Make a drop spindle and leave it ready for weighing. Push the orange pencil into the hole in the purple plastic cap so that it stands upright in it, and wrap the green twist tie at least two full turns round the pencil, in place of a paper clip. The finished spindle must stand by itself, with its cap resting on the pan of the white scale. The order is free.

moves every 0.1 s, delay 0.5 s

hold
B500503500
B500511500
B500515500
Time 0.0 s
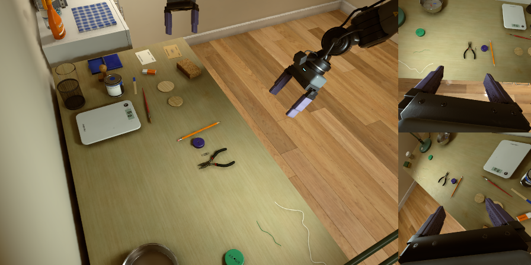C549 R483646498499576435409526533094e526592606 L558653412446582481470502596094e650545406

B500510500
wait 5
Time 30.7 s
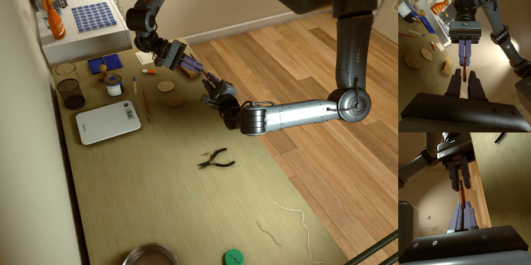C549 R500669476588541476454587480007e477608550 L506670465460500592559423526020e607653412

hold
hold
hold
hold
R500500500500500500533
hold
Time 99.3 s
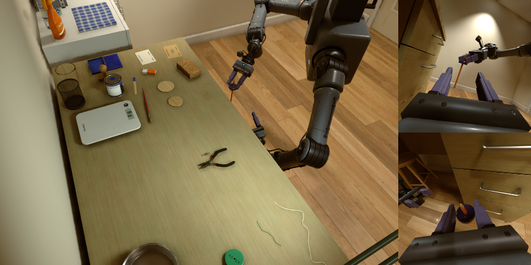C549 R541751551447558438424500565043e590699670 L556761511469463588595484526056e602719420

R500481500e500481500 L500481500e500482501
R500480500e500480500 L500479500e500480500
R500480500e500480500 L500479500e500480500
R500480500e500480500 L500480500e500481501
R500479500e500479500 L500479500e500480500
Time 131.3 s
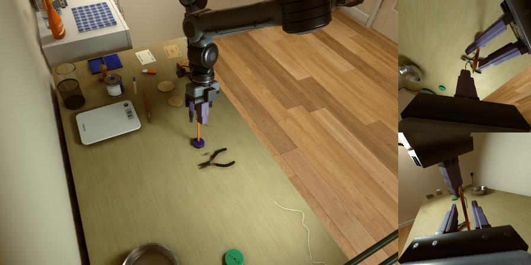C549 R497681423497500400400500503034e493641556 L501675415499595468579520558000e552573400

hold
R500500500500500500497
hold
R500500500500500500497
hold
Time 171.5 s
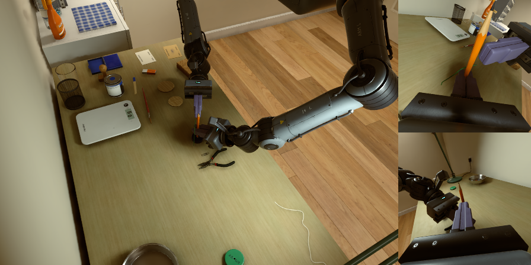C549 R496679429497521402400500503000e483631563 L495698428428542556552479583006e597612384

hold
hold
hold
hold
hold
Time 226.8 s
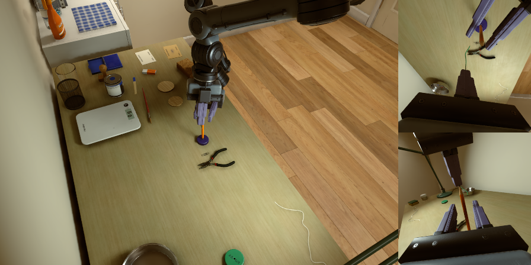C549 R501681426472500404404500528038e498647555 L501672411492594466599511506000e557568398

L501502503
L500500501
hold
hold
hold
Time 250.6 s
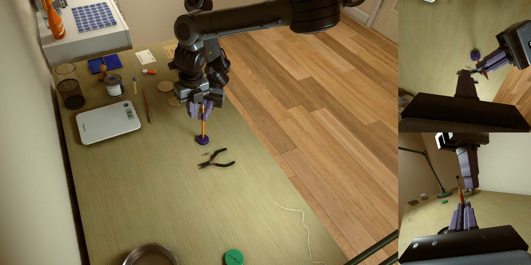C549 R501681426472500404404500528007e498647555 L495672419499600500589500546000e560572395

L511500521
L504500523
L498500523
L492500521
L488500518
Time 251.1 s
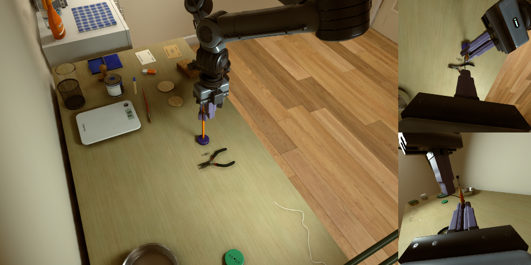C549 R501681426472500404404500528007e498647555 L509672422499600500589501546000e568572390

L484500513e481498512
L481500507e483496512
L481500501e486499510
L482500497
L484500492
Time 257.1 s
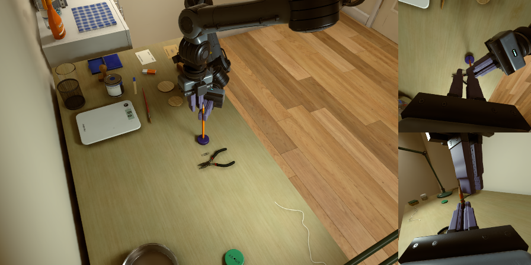C549 R501681426472500404404500528007e498646555 L495670428500600500589500546014e556570398

L519511500
L519512507
L515511511
L511509514
L506506516
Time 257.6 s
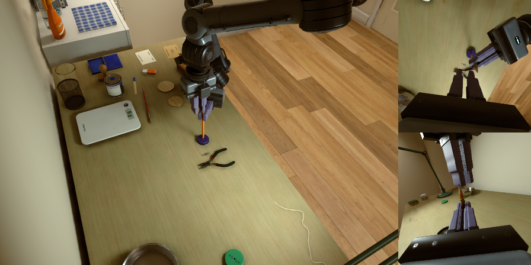C549 R501681426472500404404500528007e498646555 L499670421500600500589500546008e562571394

L499503516
L494501515
L492500514e486498509
L492500513e487497509
L489500511
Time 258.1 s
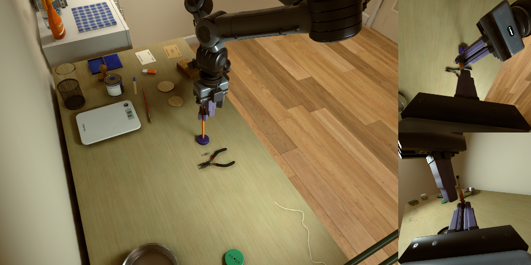C549 R501681426472500404404500528007e498646555 L508675426500600500589500546000e564574392

L487500507
L485500500
L485500494
L486499491
L489499489
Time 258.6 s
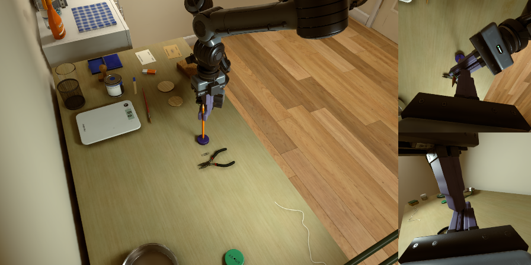C549 R501681426472500404404500528007e498647555 L504676434500600500589500546000e557573396

L495500486
L502500484
L506500485
L507500486
L508500487
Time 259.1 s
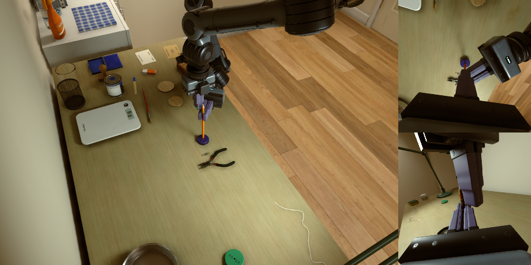C549 R501681426472500404404500528007e498647555 L496676432500600500589500546000e554573399

L510500489
L514500495
L516500502
L516501506
L513500509
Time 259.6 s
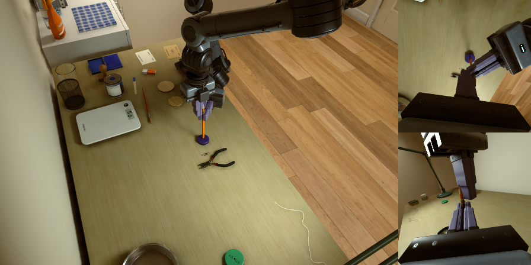C549 R501681426472500404404500528007e498647555 L498676424500600500589500546000e559573395

L509500513
L504500515
L498500515
L494500514e488495508
L493500514e486498509
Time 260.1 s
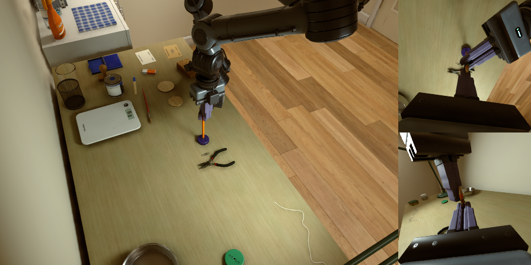C549 R501681426472500404404500528007e498647555 L506676424500600500589500546000e564574392

L491499512e488499508
L488500509e487500509
L485500504
L484500498
L486501493
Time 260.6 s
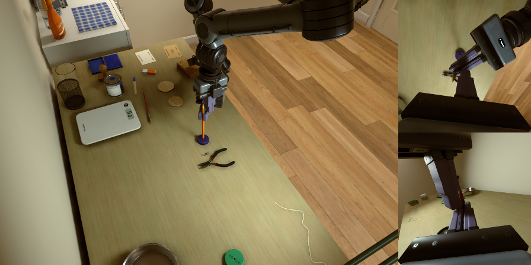C549 R501681426472500404404500528007e498646555 L506676432500600500589500546000e559573395

L487500490
L491500488
L498500485
L503500486
hold
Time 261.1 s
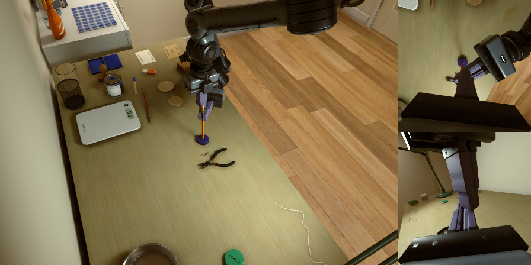C549 R501681426472500404404500528007e498647555 L499676434500600500589500546000e554573399

L501500499
hold
hold
hold
hold
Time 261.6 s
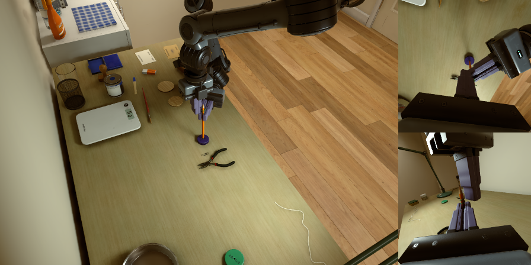C549 R501681426472500404404500528007e498647555 L496676427500600500589500546000e555573398

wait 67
L494498485502498502500
L490496472504496504500
L500497472506493507500
L512499479508490510500
L518500484509489511500
L518501486509490511540
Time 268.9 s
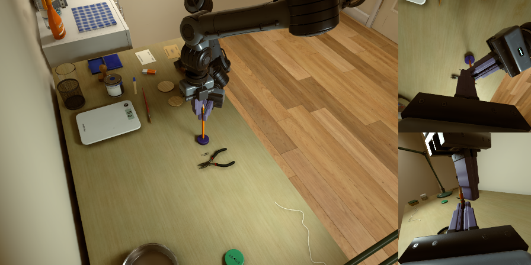C549 R501681426472500404404500528007e498647555 L496676427499600501589500546000e557573397

L518504494509490511540
L519507503509489511540
L520510509509489511540
L520511513509489511540
L520511514509489511540
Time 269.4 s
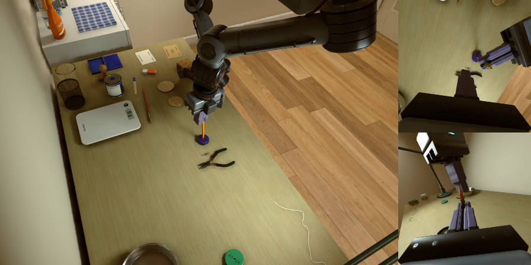C549 R501681426472500404404500528007e498646555 L500675414482598513579507561000e580578385

L519511514509490512500
L517513515509490512500
L513515514509489511500
L503520512509490511500
L493526510509490511500
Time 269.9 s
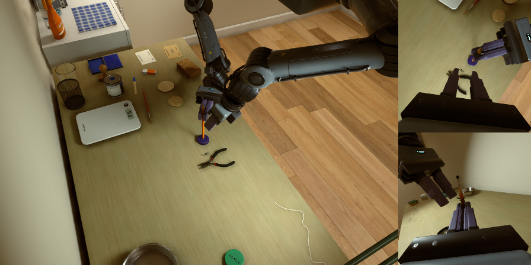C549 R501681426472500404404500528007e498646555 L510679417458588523563510577043e606588381

L484529507508491510500e483523500
L480530506507492509500e475527501
L478530507507492509500
L479527506506493508500
L487518504503496505500
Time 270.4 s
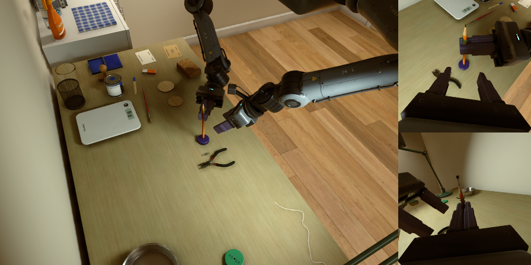C549 R501681426472500404404500528007e498647555 L516689424436573526544507590062e616595382

L494507501501498502500
hold
hold
L500501501
hold
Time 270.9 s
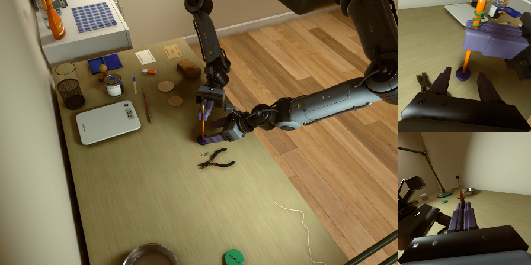C549 R501681426472500404404500528007e498646555 L506704428422558524529500596062e604609383

hold
hold
hold
hold
hold
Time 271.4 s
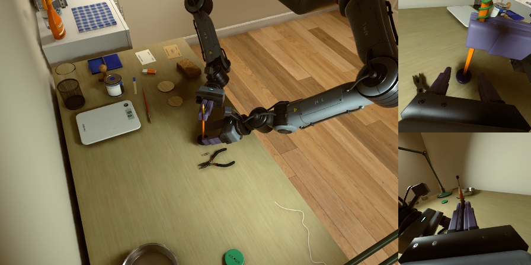C549 R501681426472500404404500528007e498646555 L505705428421558523528500596062e603609384

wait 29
L492506503500500500497
L484512505
L486513505
L492511502500500500497
L498507500
hold
hold
L500500500500500501497
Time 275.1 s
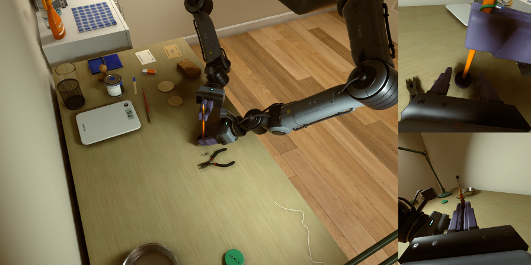C549 R501681426472500404404500528007e498646555 L500709430422557523528500596059e597613385

hold
L500500500500500500497
hold
L500499500500500500497
hold
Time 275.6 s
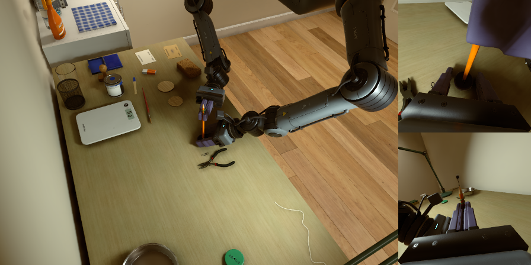C549 R501681426472500404404500528007e498646555 L499711430421557523528500596052e596614385

L500500500500500500497
hold
L500500500500500500497
hold
hold
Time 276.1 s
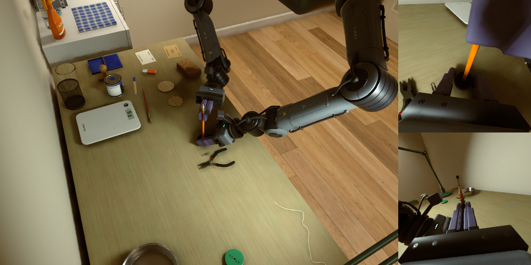C549 R501681426472500404404500528007e498646555 L499711430421557523528500596046e596614385

L500500500500500500496
L500500500500500500508
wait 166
R500500500500500500523 L500500500500500500506
hold
hold
hold
hold
hold
hold
R503500510
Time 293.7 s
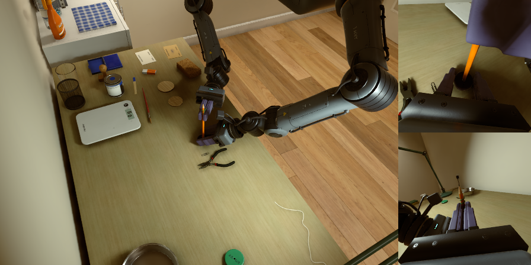C549 R501681426472500404404500528018e498646555 L499711430421557523528500596043e596614385

R507500524
R508500533
R508500535501501500514e491498525
R503497537504502499500e486492528
R497493540508503497500
R491490543511504495500 L499492500
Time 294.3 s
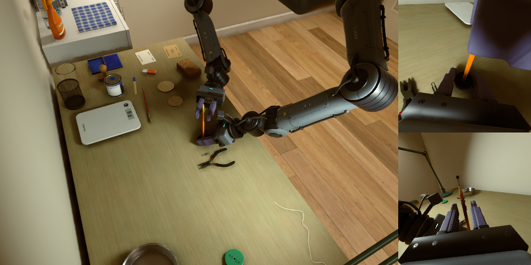C549 R502681429472500404404500528030e497647559 L499711429421557523528500596043e596614385

R488488544513505494500 L499481500
R487487543514505494500 L493475500500499500500
R486487544514505494500e484469539 L484476502500498500500
R485487545514506494500e486467539 L472483506501498500500
R486487545514506494500e490465540 L461492508501497500500e469502504
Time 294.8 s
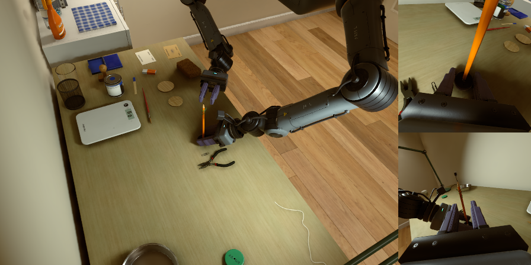C549 R503679450469510405405501531032e489641578 L500710430421557523528500596043e597614385

R487487545514506494500 L456498508500496499500
R487487545515505493500 L454499509499496500500
R488487543514505494500e497453535 L457500508499496500500
R488488541513505495500e497452524 L460500507500496500500
R490492532510504495500e498461515 L460499507500496500500
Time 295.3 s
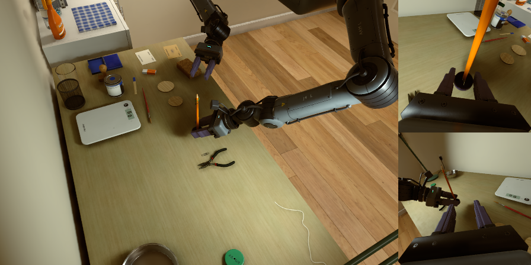C549 R496672475462538415409503542044e482625600 L490699431421557521526499597043e592611385

R493497518506503497500 L458499507500497500500
R497500507503501499500 L457499508500496500500
L456500508500496500500
L456500508500496500500
L456499508500496500500
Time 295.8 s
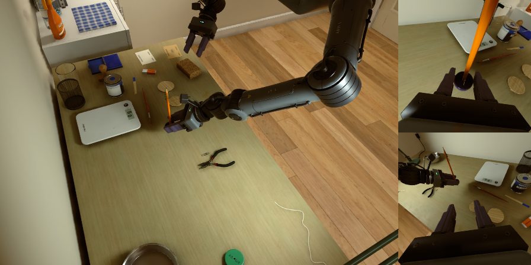C549 R490664498460561431414501550044e481602617 L466699436419557515518500598043e572615392

L456499508499496500500
L456500509499496500500
L457500509500496500500
L457500508500496500500
L463503506500496500500
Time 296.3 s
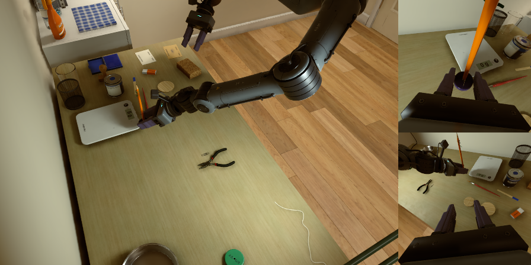C549 R489664502460564434414500552044e480600617 L441699440418557510511499599043e554619405

L477510505
L490513502499499500500
L497509499
L499504499
L499501500
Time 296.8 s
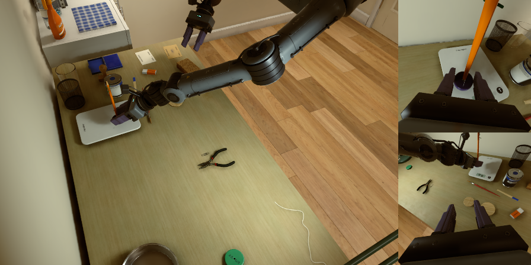C549 R489664502460564434414500552044e480600617 L417699445418557504504499600043e537623428

hold
hold
hold
hold
L500504500
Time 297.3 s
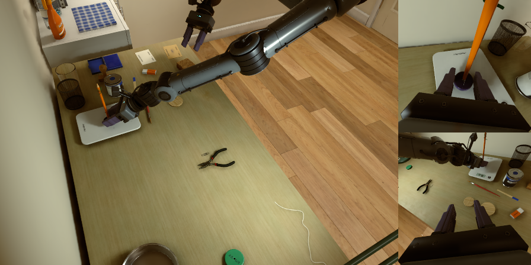C549 R489664501460564434414500552044e480600617 L412703446418557502502500600043e535626436

L500508500
L500508500
L500505500
L500503500
hold
hold
